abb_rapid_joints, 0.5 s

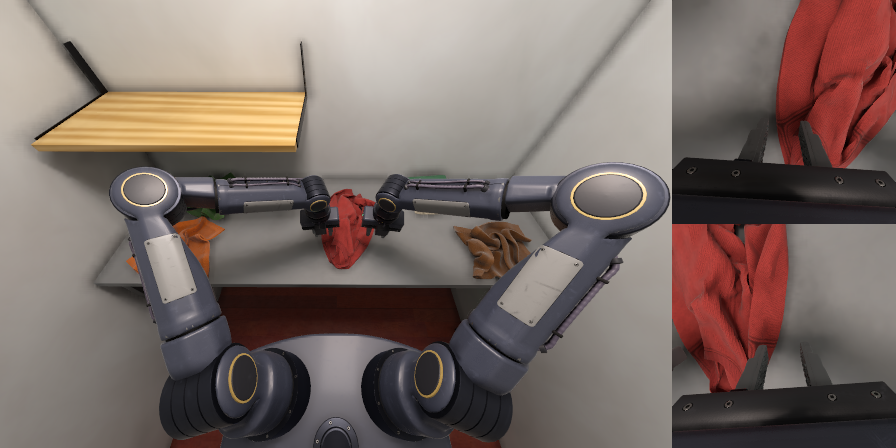R joints 19 36 44 109 -60 55 65, 467 -129 884, 20 3 -98, -12 -99 -6, 37. L joints 13 54 53 101 -72 65 75, 484 42 863, 19 -5 -98, 6 -100 7, 35. Torso joints 462. Base. Head 0 52. Camera 48 0 1469, 61 0 -79, 0 -100 0
T_ROB_R: MoveAbsJ [18.5,36.4,43.5,109.3,-60.0,54.6,65.1], vmax, fine, tool0;
T_ROB_R: g_MoveTo 37.5;
T_ROB_L: MoveAbsJ [12.8,53.7,52.5,101.0,-72.0,65.0,74.8], vmax, fine, tool0;
T_ROB_L: g_MoveTo 35.3;
Set_torso [462.5];
Set_base [0.0,0.0,0.0];
Set_head [0.0,52.0];

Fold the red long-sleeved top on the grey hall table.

T_ROB_R: MoveAbsJ [14.8,35.3,38.8,108.5,-58.5,55.1,83.5], vmax, fine, tool0;
T_ROB_L: MoveAbsJ [11.2,57.0,48.8,101.1,-75.3,62.4,83.4], vmax, fine, tool0;
Set_torso [461.1];
Set_base [0.0,-0.1,0.0];
Set_head [0.1,51.9];
